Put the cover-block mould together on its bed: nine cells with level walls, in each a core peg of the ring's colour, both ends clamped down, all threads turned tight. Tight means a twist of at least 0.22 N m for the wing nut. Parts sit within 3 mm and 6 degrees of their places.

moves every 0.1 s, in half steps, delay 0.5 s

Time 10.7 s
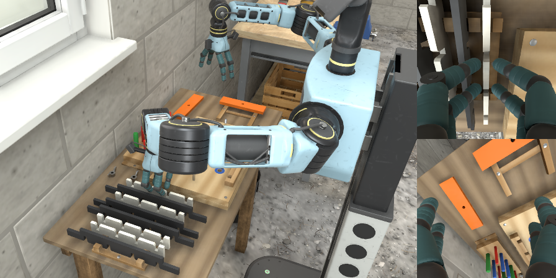C536 R515675595500600500563500422112t519434631i519566631m481566631r481434631e591628602 L474706469500600500536500593013t519515631i519486631m481486631r481515631e495619402

hold
Lt500495500i500504500m500504500r500496500
Lt500495500i500504500m500504500r500496500
Lt500501500i500499500m500499500r500496500
Lt500497498i500505498m500505498r500495498
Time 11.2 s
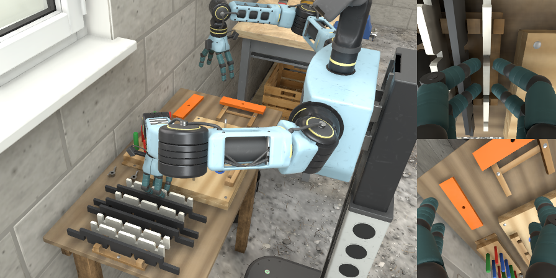C536 R515675595500600500563500422112t519434631i519566631m481566631r481434631e591628602 L474707469500600500536500593012t519514631i519486631m481486631r481514631e495619402

Lt500491496i500514494m500514494r500487494
Lt500486493i500522489m500521489r500480489
L502496498t500486494i500521489m500522489r500480489
L502478498m500521489
L502454498t500487494
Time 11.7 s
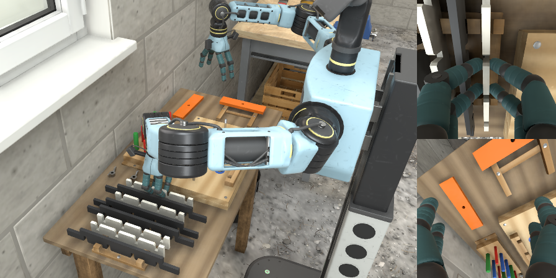C536 R515675595500600500563500422112t519434631i519566631m481566631r481434631e591628602 L474707469500600500536500593006t519511631i519488631m481488631r481510631e495619402

L502424498
L506404503
L519404523500500498500
L535418550498500498500
L553448579499500496500e488468567
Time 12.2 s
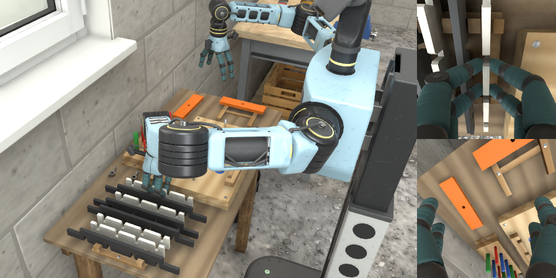C536 R515675595500600500563500422112t519434631i519566631m481566631r481434631e591628602 L474704469499600500536500593002t519509630i519490631m481490630r481509630e495618401

L566474599e484474589
L574490608
L578496613498500498500
L580498613
L580498613501500496500
